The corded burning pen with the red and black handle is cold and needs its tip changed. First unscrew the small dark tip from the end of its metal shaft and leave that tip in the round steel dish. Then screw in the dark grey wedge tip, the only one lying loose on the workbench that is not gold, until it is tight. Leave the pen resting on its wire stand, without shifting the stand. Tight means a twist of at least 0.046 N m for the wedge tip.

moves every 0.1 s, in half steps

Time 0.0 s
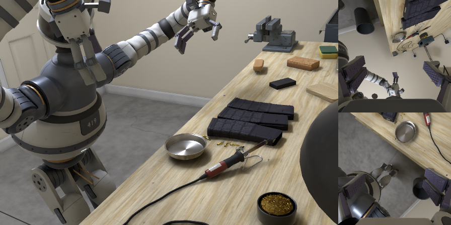C525 R453556443521595524510523403120e393543408 L514570523474552418582467453120e490575612

R500500500500500500460
R504502498502510501460
R508506496506524505460
R516512495511544508500
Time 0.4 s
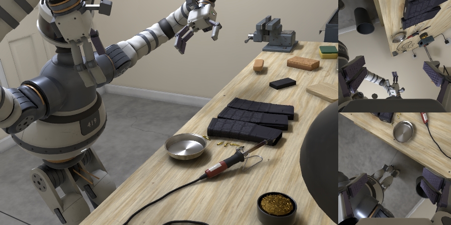C525 R454557443522594525498526403104e392543408 L514570523474552418582467453120e490575612

R524520491518568513460
R531524488521586515460e502508494
R535526486524594518470e506512492
R536526485529596519500e508516489
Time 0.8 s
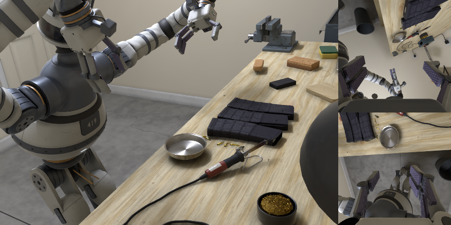C525 R460561441525594525446535423069e393544407 L514570523474552418582467453120e490575612

R535526486529598519500e506512492
R535526486530600520500e506512492
R535528486530598520500e506512492
R535526486531596518500e504508495
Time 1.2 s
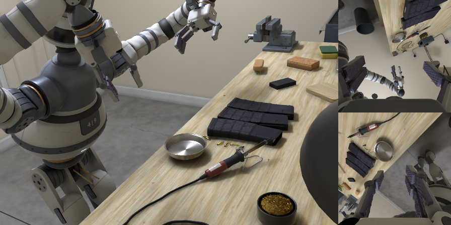C525 R469568437530592525405532495050e394547405 L514570523474552418582467453120e490575612

R535526486531594518500e508512493
R535526486536594519500e508512493
R537526487536596519500e504504498
R536528485537596520500e500500500
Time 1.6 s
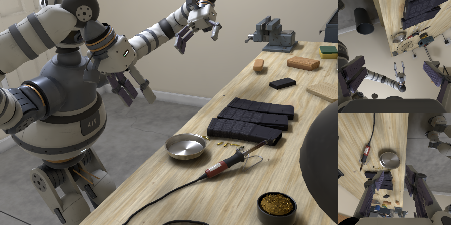C525 R476573434535590526424511564050e396549404 L514570523474552418582467453120e490575612

R535526486537596520500e503498502
R535526486540594520500
R535528486540592520500
R535524486540590520500
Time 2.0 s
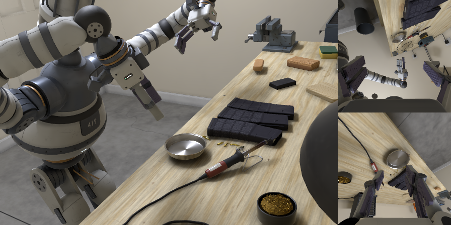C525 R484579431539588527481479596050e397548405 L514570523474552418582467453120e490576612

R535524486542592521500
R535526486545592520500
R535526486545592520500e508498503
R533526485545592520500
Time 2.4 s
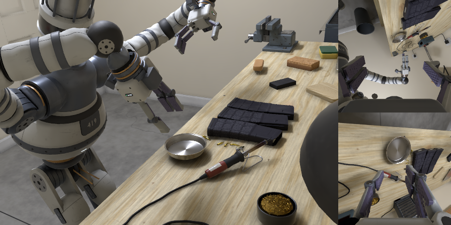C525 R491585429543586527547453575050e399547406 L514570523474552418582467453120e490575612

R535526486546590519500
R535526486547588520500
R535526486549588521500
R536526485552588521500e518498509
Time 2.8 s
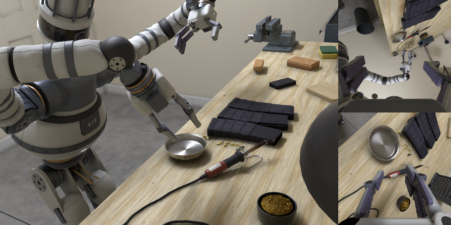C525 R499590426547584527585448512050e403545409 L514570523474552418582467453120e490575612

R535526486552588521500e520500507
R535526486552588521500e520498510
R536524485553588519500
R535526486553584519500
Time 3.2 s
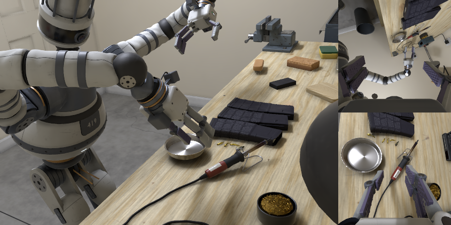C525 R506596423552581527576471442050e408545411 L514570523474552418582467453120e490575612

R533524485553580519500
R526520489543566516500
R519514491530546510500
R512506497516526505500
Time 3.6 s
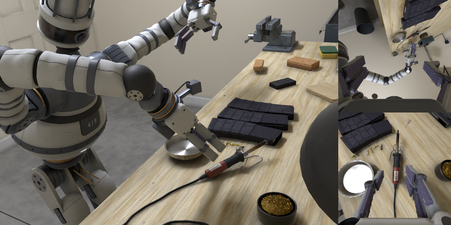C525 R511600421555579527546499411050e413544413 L514570523474552418582467453120e490575612

R504502498506510502500
hold
hold
R502502501
R509512504
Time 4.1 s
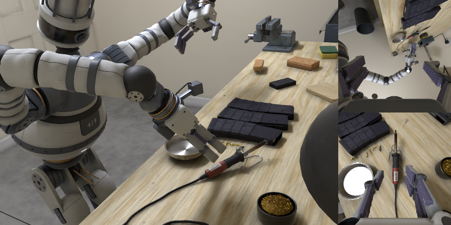C525 R512600421555579527544500410050e413544414 L514570523474552418582467453120e490575612

R520524507
R529538511
R537548515
R537546515e537530500
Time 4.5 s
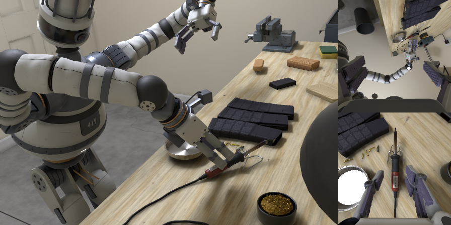C525 R516606422555579527544500410050e420548415 L514570523474552418582467453120e490575612

R528538513
R517524507
R509516504
hold
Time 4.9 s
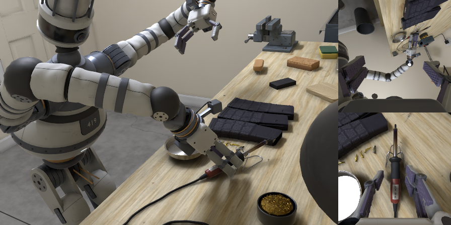C525 R521613425555579527544500410050e424551415 L514570523474552418582467453120e490575612

hold
R500500500
R500500500500500500460
R500500500500498500460
R500500500500498500460
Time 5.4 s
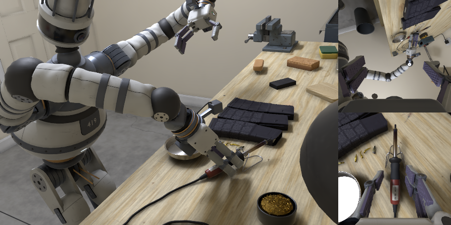C525 R522614425555579527544500410050e425552415 L514570523474552418582467453120e490575612

hold
R500500500500500500460
R500500500500500500467
hold
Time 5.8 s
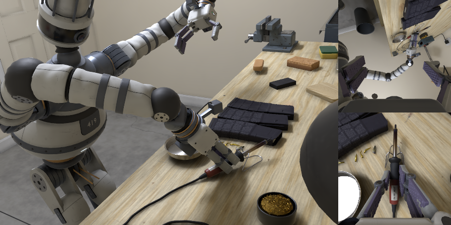C525 R522614425555579527545500410020e425552415 L514570523474552418582467453120e490575612

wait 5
R500490500 L494504488502504494460
R500478500 L489510472504508488460
R498460499 L478516449507516478460
R492450497 L469524430507522470500
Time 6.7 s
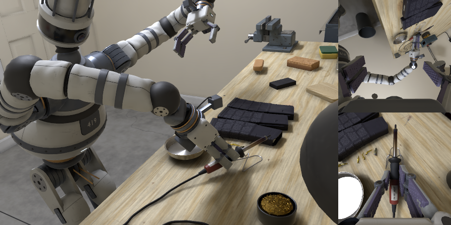C525 R522609425555579527545500410020e424550416 L511572517474556422576461447118e492572609

R476454489496494505500 L462528417509524464460
R455464480496488509500 L459530410510528463460
R433476470492484514500 L459530410510530463460
R419486465491482516500 L461530411509530464460e530460425
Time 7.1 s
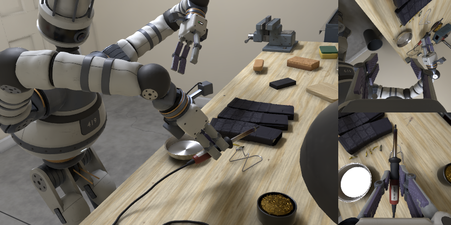C525 R513601421549583528551499414020e418546415 L503578499475569432551449431065e498563598

R415490464490480517500 L459528410511532466460
R413492463489478519500 L461530409511534466460
R414490461489478519500 L461528409511536466473
R413490463490480520500e462496487 L461528411511536468500e510466393
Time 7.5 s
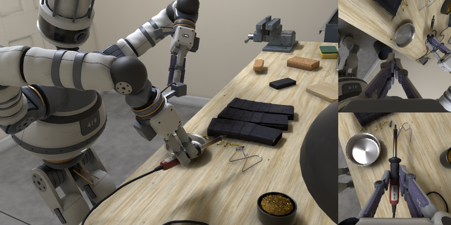C525 R495599413535590527563499422020e409543413 L495584480478580444519447417000e502554578

R413492463490480520500 L459528410511536471500e504472384
R416492463489478519500 L461530409510538473500e495478382
R413490463489478519500 L462530410512538474500e486484378
R413492463489478519500 L461530411511538476500e477492379
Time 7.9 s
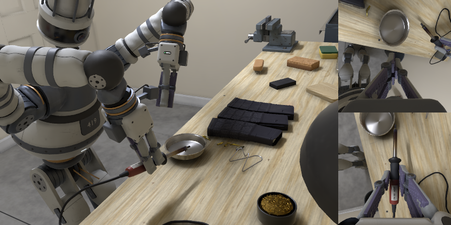C525 R479597406521595524572502431020e401542410 L488590463481588456489453412000e502549552

R423498466490478520500 L460532413511534478500e471502384
R440508473489476522500 L463538418507528483500
R465518484486476522500 L469548430504518488500
R483524493487476520500 L479554447500508493500
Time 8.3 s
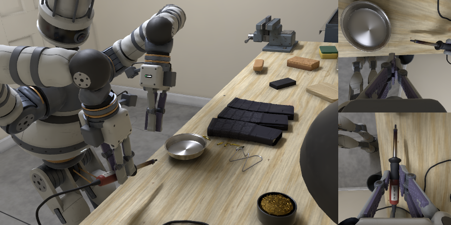C525 R464598400502599517583508445020e399541410 L479599444484593468462464415000e495550529

R494522498490482517500 L487548468
R498516499494488511500 L493534480
R500508500496494505500 L497518490
hold
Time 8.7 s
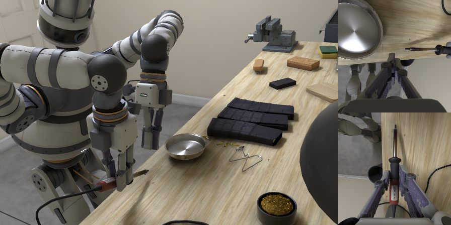C525 R463602399492599512587513453020e403541412 L477607439485594468460465415000e494553524

hold
hold
L500500500
hold
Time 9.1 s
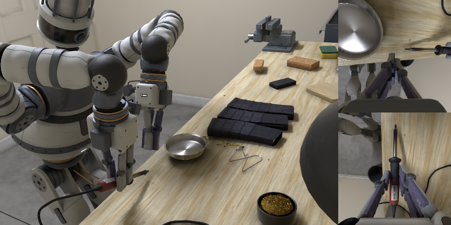C525 R463602399492599511587513453020e403541412 L477607439485593468461464415000e494553524

R500502500 L500502497
R500504500 L496506492
R500508500 L491512481
R500512500 L484516471
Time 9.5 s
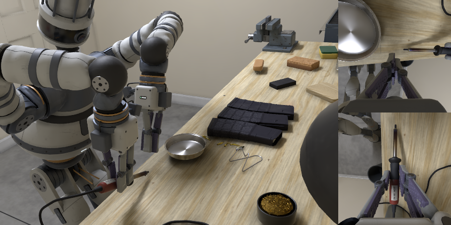C525 R463602399492599511587513453020e403541412 L477608438485593468461464415000e493554522

R498512499 L482520467
R498508499 L485522467e488520469
R500504500 L489520472
R502502501 L491520478
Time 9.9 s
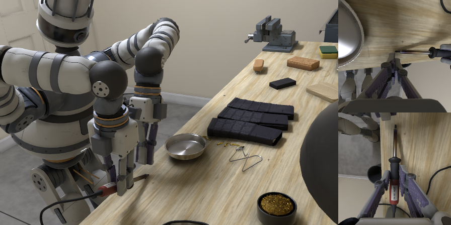C525 R463604399492599511587513452020e403541411 L473612430485594468461465415000e490557516

L492518487
L496512492
L498506496
hold
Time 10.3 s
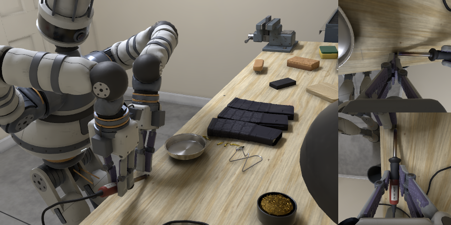C525 R463605399492599511587513453020e403541411 L472615428485594468461465415000e489559514

L500500500
hold
hold
L498504499
L498508496
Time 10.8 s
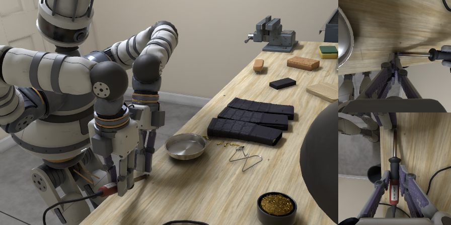C525 R463605399492599511587513453020e403541411 L472615428485593468461464415000e489559514

L498512496
L498512496
L498514496
L498518493
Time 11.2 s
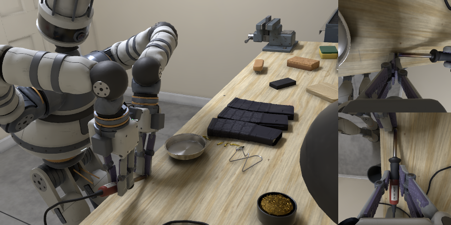C525 R463605400492599511587512452020e404541411 L472617427486593467461464415000e489559513

L496522492
L496526489
hold
L496528489
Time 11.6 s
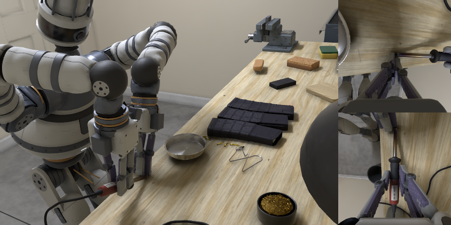C525 R463605400492599510587512452020e404541411 L472617427486593467461464415000e489559513

hold
L500528487
L502528487
L505528486
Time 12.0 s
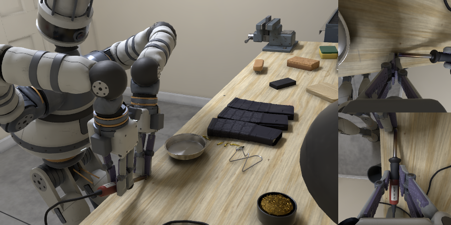C525 R463605400492599510587512452020e404541411 L472617427486593467461464415000e488559513

L506528485
L509528484
L512528484
L513528482
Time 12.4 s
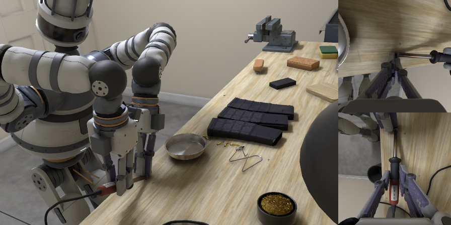C525 R463605400492599510587512451020e404541411 L472617427486593467461464415000e488560512

L515528483
hold
L512528484
hold
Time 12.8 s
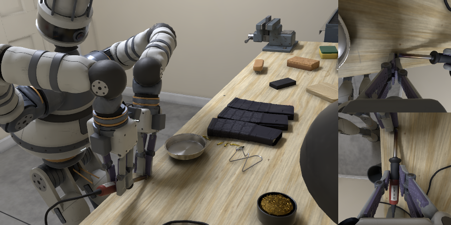C525 R463604400492599510587512451020e404541411 L472617427485593468461464415000e488560512

hold
R503502500498490486500
R500502500492484474500e434504481
R500502500488482469500e419522468
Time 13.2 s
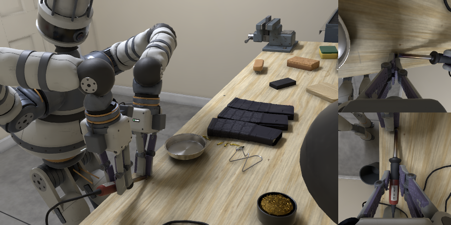C525 R462604400504600504590498457020e397541410 L472617427485593468461464415000e488560512

R500504500488482469500e420536463
R501504498489480467500e423546463
R501504498489480467500
R501504498488482469500
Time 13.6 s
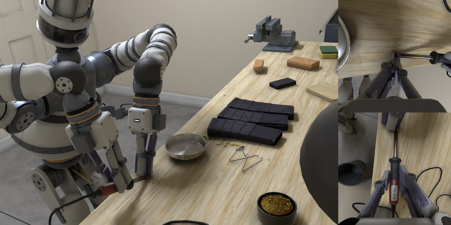C525 R462605400527596494591472470020e381549403 L473617427485593468461464415000e489561512

R502502501488482469500
R503504500489482467500e443582470
R501506498489480467500e448586476
R501506498489482467500e447588484
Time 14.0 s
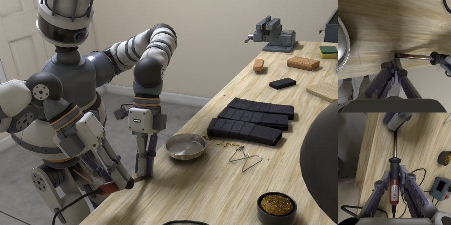C525 R461605400550586489585449485020e368565397 L473617426485593467461464415000e488561512

R501506498490484470500 L505530486
R503504500494488481500
L505530486
hold
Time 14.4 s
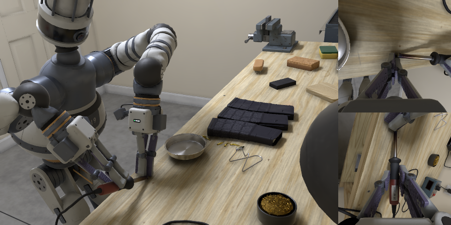C525 R461605400560579488579439493020e362575396 L473617426486593467461464415000e488561512

hold
L503498500
L502492507
L500476513
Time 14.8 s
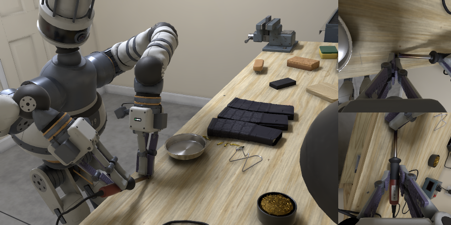C525 R462605400560579489579439493020e362576396 L473616427485594468461465415000e489559513

R499498502500500500500 L497466520
R500500500 L497474515
hold
R501504498
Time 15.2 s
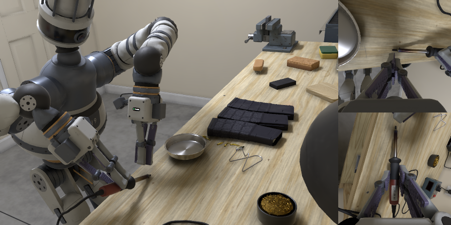C525 R462605400560579489579439493020e362575396 L473611429485593467461464415000e489556515

hold
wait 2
L502504501
L502506501
hold
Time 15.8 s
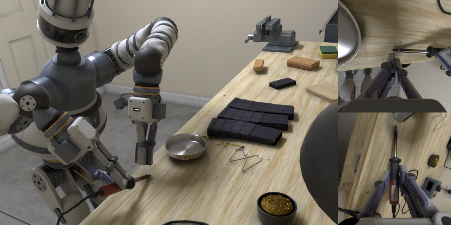C525 R461605400560579489579439493020e362575396 L473611430485593468461464415000e489556515

hold
hold
L502488507500502500516
R500500500 L507472515500504500500
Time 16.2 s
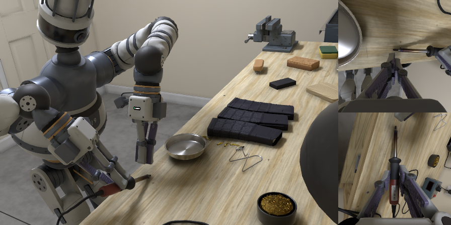C525 R461605400560579489579439493020e362575396 L474610430485593468460464416000e490556516

R500494500 L513456527495514496500
R500486500 L516446532492530491500e521488538
R502474504503500500500e508494499 L516442532485552484500
R505468506504500501500e512492497 L516446529481568479500
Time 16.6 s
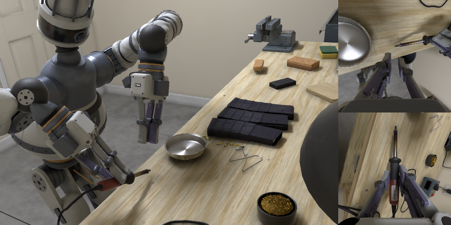C525 R462602400560579490579439492020e362574396 L476600436484592465441462428016e493553523

R515476513512498501500e521490495 L517454530479574475500
R523486522520498503500e529488494 L520460530477574473500
R532496531528498503500e535488493 L529468531476574472500
R537500537533498502500 L534472535474574471500
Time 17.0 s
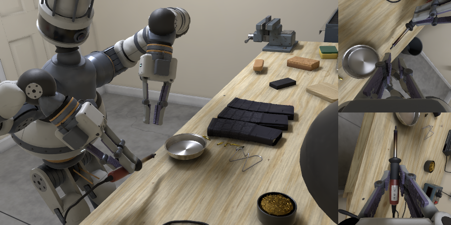C525 R467598406558581504580443484020e368572395 L482590443481588457406472484016e499554532

R539504539535498503500 L537478537475572469500
R539506539536498505500 L540482537475572469500
R539506539536496502500 L541478535475572467500e530528540
R539506539536496502500 L540480537473570465500e526530539
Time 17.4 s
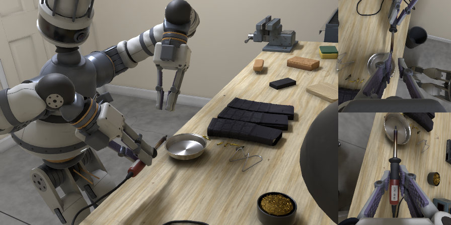C525 R475599414556579526583451472020e376569395 L490585451478584451407497537016e505559542

R538504540535498503500e538494499 L540480537473570463500e520528537
R539502539535498503500e537490500 L540478537471568461500e517524537
R539502539536498502500 L540476537470568460500e514524538
R537512537536498505500 L541484538471568461500
